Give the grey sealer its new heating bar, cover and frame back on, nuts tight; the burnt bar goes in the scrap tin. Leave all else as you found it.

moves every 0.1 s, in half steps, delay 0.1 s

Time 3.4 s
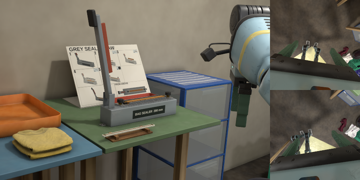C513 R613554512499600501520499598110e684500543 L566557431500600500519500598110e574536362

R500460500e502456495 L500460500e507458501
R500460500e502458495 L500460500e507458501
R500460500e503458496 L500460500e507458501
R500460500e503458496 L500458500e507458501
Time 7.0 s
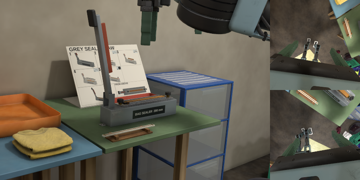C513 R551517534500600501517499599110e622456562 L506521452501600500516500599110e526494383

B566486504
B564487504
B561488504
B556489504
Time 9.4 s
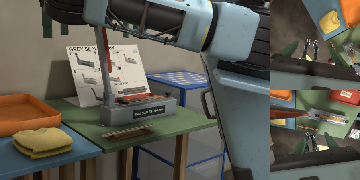C513 R505528564501600500560499580049e577463587 L454521468501600500514500599110e476494400

R543558566500578500500e554526513
R543560566500580500500e552516505
R543560563500578500500e544506498
R543558563500578500500e537498493
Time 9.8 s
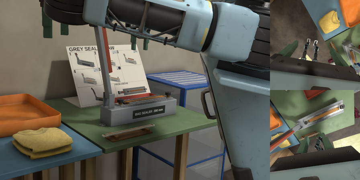C513 R514542578500600500595500533042e587467589 L454520468501600500514500599110e476494400

R543558566500580500500e529492487
R543560566500578500500
R543560566502578499500
R543558568502578499500
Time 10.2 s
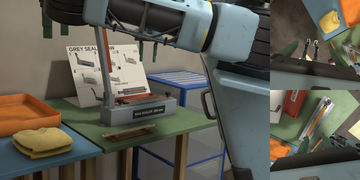C513 R523555592500600500596500473042e592466587 L454520468501600500514500599110e476494400

R544558565500578500500
R542558564500578500500
R540556561500572500500
R537552555500564500500
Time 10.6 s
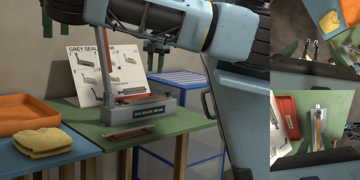C513 R533568606500600500566500425042e592467588 L454521468501600500514500599110e476494400

R528538542500550500500
R518524527500532500500
R509512513502516499500
hold
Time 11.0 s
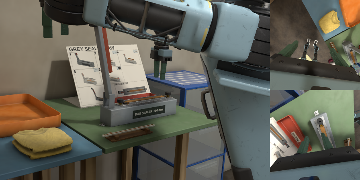C513 R537574613500600500543500410042e590469589 L454521468501600500514500599110e476494400

hold
hold
R512514496500506500497
R526530494500514500500
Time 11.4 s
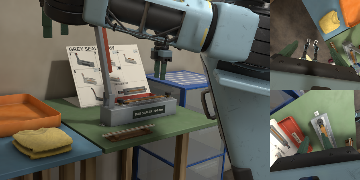C513 R538575613500600500541500409042e590468589 L454521468501600500514500599110e476494400

R536540491500518500500
R539542489498518501500
R535542489498516501500
R527540491501512502500
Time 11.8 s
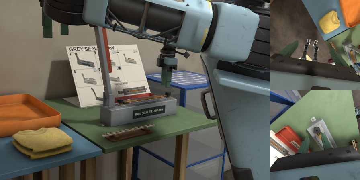C513 R546584610500600500529500404039e590469590 L454520468501600500514500599110e476494400

R515534495
R505528497500502500500
R500516500
hold
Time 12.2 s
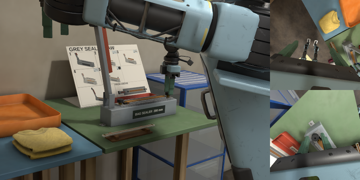C513 R548590610499600500526500403039e588472591 L454521468501600500514500599110e476494400

hold
R500500500500500500477
R500500500
hold
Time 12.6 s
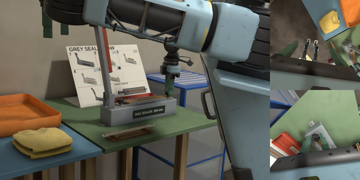C513 R548590610500600500526500403024e588472591 L454521468501600500514500599110e476494400

hold
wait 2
R498500501502452499500
R499500503502404499500
R500500500503386501500
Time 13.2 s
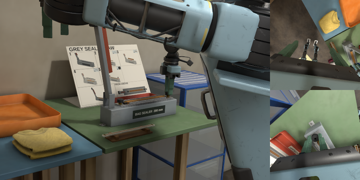C513 R548590610500600500549500413023e590473592 L454521468501600500514500599110e476494400

R500500500503384501500
R500500500503384501500
R502500499503384501500
R502500499503384501500
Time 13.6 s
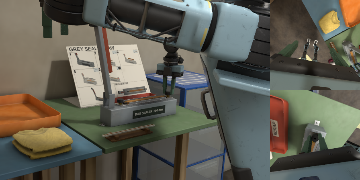C513 R548590610500600500598500481023e595476593 L454521468501600500514500599110e476494400

R504500498503384501500
R504500498503382501500
R505500497503384501500
R506500499502384499500
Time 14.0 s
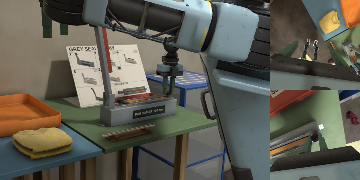C513 R547590610499600500577500564023e598479593 L454521468501600500514500599110e476494400

R506500499502384499500
R507500501502384499500
R507498501504384498500
R508498503504386498500
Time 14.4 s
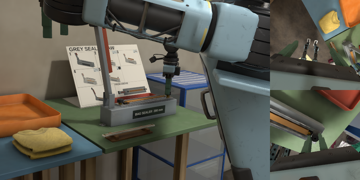C513 R547590609499600499500501600023e600481593 L454521468501600500514500599110e476494400

R508500503504384500500
R509500504504384500500
R507500505506386499500
R507500505506384499500
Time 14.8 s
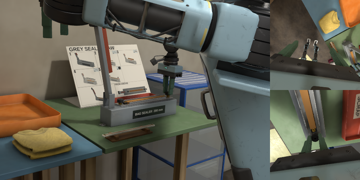C513 R547590609500600498423501564023e601482593 L454521468501600500514500599110e476494400

R507498505505384502500
R505498506505386502500
R505498506505384502500
R504498507504384503500
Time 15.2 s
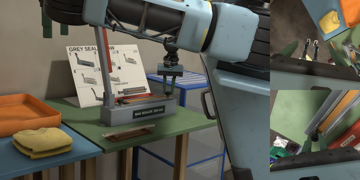C513 R547590609500600499401500483023e602483593 L454521468501600500514500599110e476494400

R504498507503392501500
R503498505503434501500
R503498505503478501500
R503498505503496501500
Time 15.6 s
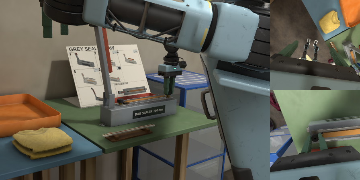C513 R548590609500600499430499428023e603484593 L454521468501600500514500599110e476494400

hold
R500500500500500500500
hold
hold
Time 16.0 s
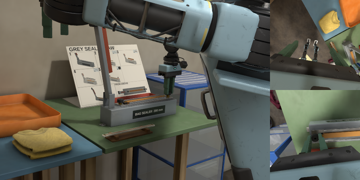C513 R548590609500600499431499427023e603484593 L454520468501600500514500599110e476494400

hold
R501500502503540501510
R502500504501578502500
R500498504498594501500
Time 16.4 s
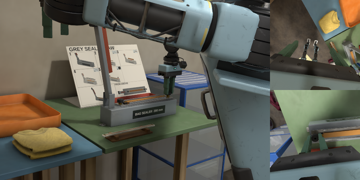C513 R548590609500600500418500442033e603483593 L454521468501600500514500599110e476494400

R500498504497606499500
R500500500497614499500
R500500500497616499500e496496500
R500500500499618498500
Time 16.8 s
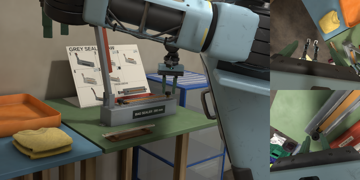C513 R548590610500600500402500519033e601481593 L454521468501600500514500599110e476494400

R500500500499618498500
R500500500497618499500
R500500500498618501500
R499500498498618501500e496496500
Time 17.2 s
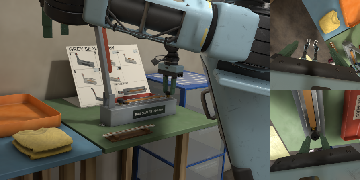C513 R548590610500600500453500588033e599479593 L454521468501600500514500599110e476494400

R499500498497616499500
R500502500497618499500
R500502500497618499500
R500500500498618501500
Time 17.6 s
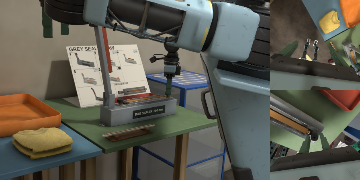C513 R548590610500600500539500592033e597478593 L454521468501600500514500599110e476494400

R500498500498618501500
R500500500497618499500
R500500500497616499500
R500500500498616501500
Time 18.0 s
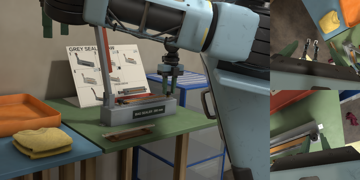C513 R548590610500600500596500528033e594475592 L454521468501600500514500599110e476494400

R500500500498618501500e486490498
R500500500497618499500
R500500500497618499500
R500500500499618498500
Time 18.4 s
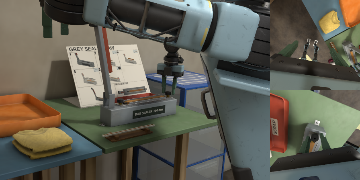C513 R548590610500600500582500443033e590473592 L454520468501600500514500599110e476494400

R500500500499618498500
R500500500498596501485
R500500500499554503500
R500500500500496500500
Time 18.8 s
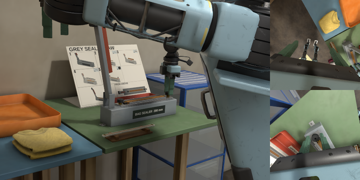C513 R548590610500600500520500402026e585470591 L454521468501600500514500599110e476494400

R498500501502434499500
R498500501503396501500
R500500500503382501500
R500500500503380501500
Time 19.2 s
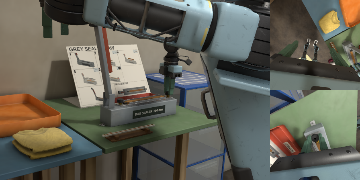C513 R548590610500600500566500425025e590473592 L454521468501600500514500599110e476494400

R500500500503382501500
R502500499501384502500
R502500499501382502500
R504500498503382501500
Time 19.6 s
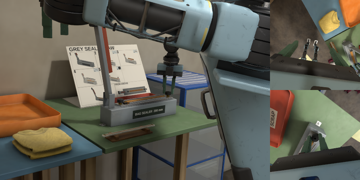C513 R547590610500600500600500505025e595476592 L454521468501600500514500599110e476494400

R504500498502382499500
R505500497502380499500
R506500499502382499500
R506500499504382498500
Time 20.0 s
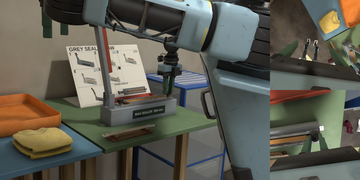C513 R547590610499600500559501581025e598479593 L454521468501600500514500599110e476494400

R509500500504382498500
R507500501504382498500
R508500503504382498500
R508500503504384498500
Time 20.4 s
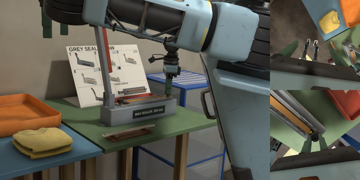C513 R547590609499600499473500596024e600481593 L454521468501600500514500599110e476494400

R508500503504384498500
R507500505504384498500
R507500505504384500500
R507500505504382500500
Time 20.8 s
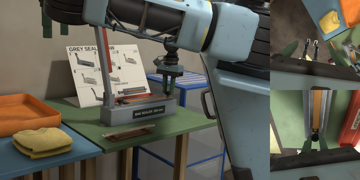C513 R547590609500600499409500541024e602482593 L454521468501600500514500599110e476494400

R505500506504382500500
R505500506504382500500
R505500506504382500500
R503500505503406501500
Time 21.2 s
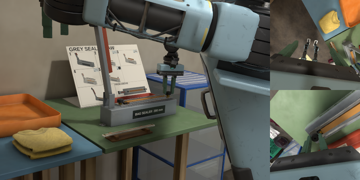C513 R547590609500600499411500454024e603483593 L454521468501600500514500599110e476494400

R503500505503452501500
R503500505502486499500
hold
hold
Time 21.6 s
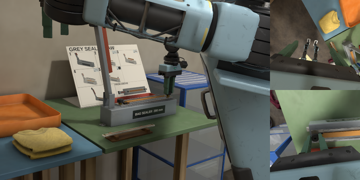C513 R548590609500600499431499427024e603483593 L454521468501600500514500599110e476494400

R500500500500500500500
hold
hold
hold
R501500502500540500510
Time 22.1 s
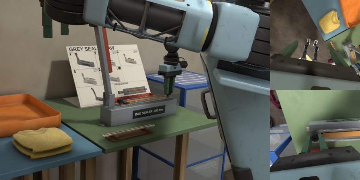C513 R548590609500600499432499427024e603483593 L454521468501600500514500599110e476494400

R502500504500578500509
R502500504500596500500
R501500502497606499500
R500500500497614499500
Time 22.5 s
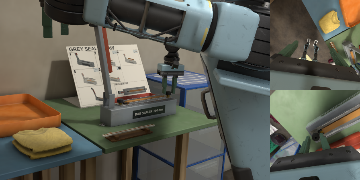C513 R548590610500600500401500487033e602482593 L454521468501600500514500599110e476494400

R500500500497616499500e496496500
R500500500498616501500
R500500500499618498500
R500500500497618499500
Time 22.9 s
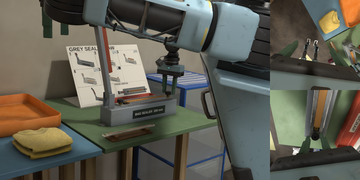C513 R548590610500600500427500568033e600480593 L454520468501600500514500599110e476494400

R500500500497618499500
R500500500497618499500e496494500
R500500500498618501500
R500500500498616501500
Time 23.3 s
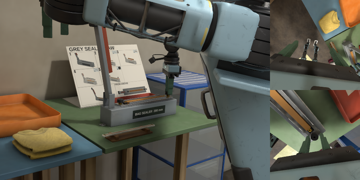C513 R548590610499600500507500600033e599479593 L454520468501600500514500599110e476494400

R500500500497616499500
R498500501497618499500
R500500500497618499500
R500500500497616499500
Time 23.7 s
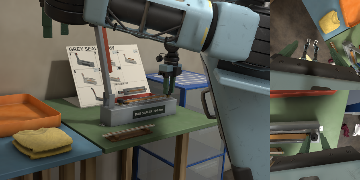C513 R548590610500600500582500558033e595476592 L454521468501600500514500599110e476494400

R500500500498618501500
R500500500500618500500e486490498
R499500498497618499500
R500500500497618499500
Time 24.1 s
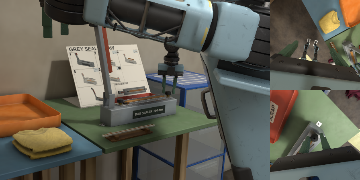C513 R548590610500600500596500473033e592474592 L454521468501600500514500599110e476494400

R500500500498616501500
R500500500498616501500
R500500500497618499500
R498500501499596498485
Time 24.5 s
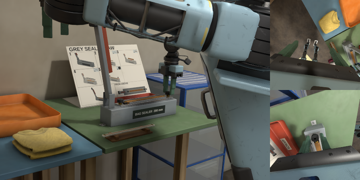C513 R548590610500600500540500408033e586470591 L454520468501600500514500599110e476494400

R500500500500554500500
R499500498501498502500
R501500502501436502500
R501500502503396501500
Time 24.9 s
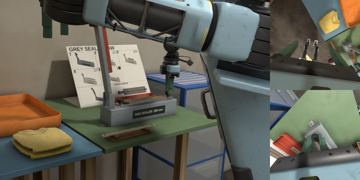C513 R548590610500600500538500407025e586470591 L454521468501600500514500599110e476494400

R501500502503382501500
R500498500503380501500
R500498500503382501500
R502498499503382501500
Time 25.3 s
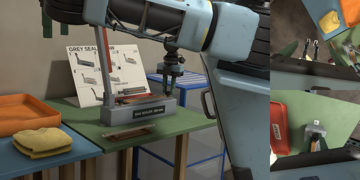C513 R548590610500600500596500471025e592474592 L454521468501600500514500599110e476494400

R502498499503382501500
R504498498503382501500
R504498498503382501500
R504498500502382499500
